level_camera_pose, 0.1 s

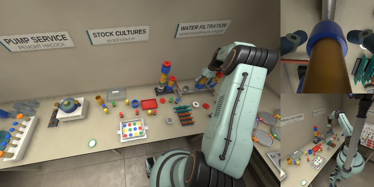R 489 627 555, 0 100 1, -30 1 -95, 65, tips 0 -40 146, 35 20 147, -35 20 146. Base. Head -9 54. Camera 770, 0 81 58, 100 0 0
R622657389500600501470501405065t500500500i500500500m500500500 B500500500 E500500

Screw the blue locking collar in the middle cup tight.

R622657389499600501486501401065
